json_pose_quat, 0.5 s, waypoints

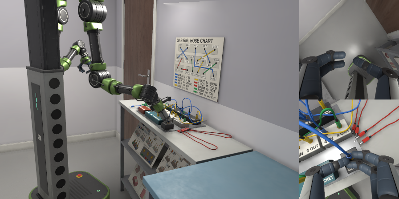R 300 -629 901, 47 -33 -82, -67 -74 -8, 0, tips 0 -8 127, 12 13 131, -12 -1 128. L 358 341 1058, 11 33 -94, 48 -84 -24, 16, tips 0 17 130, 12 -16 131, -12 -16 130. Base. Camera -692 -1406 1334, 71 66 -24, 69 -72 3
{"right": {"position": [0.300, -0.629, 0.901], "rotation": [0.071, 0.884, -0.355, 0.295], "gripper": 0.000, "thumb": [0.000, -0.008, 0.127], "index": [0.012, 0.013, 0.131], "middle": [-0.012, -0.001, 0.128]}, "left": {"position": [0.358, 0.341, 1.058], "rotation": [0.149, -0.955, -0.239, -0.093], "gripper": 0.016, "thumb": [0.000, 0.017, 0.130], "index": [0.012, -0.016, 0.131], "middle": [-0.012, -0.016, 0.130]}, "base": [0.000, 0.000, 0.000]}

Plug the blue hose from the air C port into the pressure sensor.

{"right": {"position": [0.298, -0.628, 0.895], "rotation": [0.072, 0.889, -0.356, 0.279], "thumb": [0.000, -0.002, 0.123], "index": [0.012, 0.004, 0.126], "middle": [-0.012, -0.004, 0.126]}, "left": {"position": [0.358, 0.340, 1.058], "rotation": [0.146, -0.956, -0.239, -0.092], "thumb": [0.000, 0.018, 0.130], "middle": [-0.012, -0.015, 0.131]}, "base": [0.000, -0.001, 0.000]}
